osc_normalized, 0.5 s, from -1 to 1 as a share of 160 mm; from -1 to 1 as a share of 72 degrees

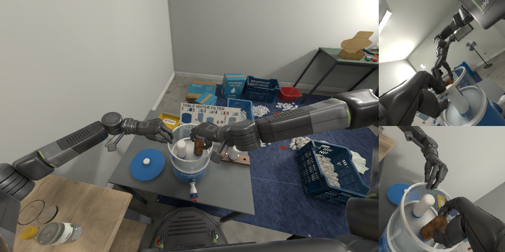R 397 -70 239, 16 14 -98, 72 67 21, 39, tips 15 18 124, 24 72 125, 6 73 125, -10 42 56, -22 42 51. L 410 58 248, -7 -64 -76, 7 76 -64, 5, tips 16 -34 123, 24 -54 126, 7 -53 124, -10 -43 56, -22 -41 51. Base. Head -4 46. Camera 100 -5 694, 65 -5 -76, -7 -100 0

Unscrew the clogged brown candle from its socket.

[-0.004, -0.001, 0.238, -0.001, 0.002, -0.007, -0.14, -0.002, -0.045, 0.001, 0.001, 0.056, 0.000, 0.000, 0.058, 0.002, 0.003, -0.011, 0.040, 0.003, -0.013, 0.031, 0.002, 0.000, 0.000, 0.002, 0.001, 0.007, -0.03, -0.002, 0.155, 0.009, -0.002, -0.158, -0.002, 0.000, -0.153, 0.007, 0.001, 0.015, 0.037, -0.002, 0.004, 0.028, 0.000, 0.000, 0.000, 0.000, 0.000]
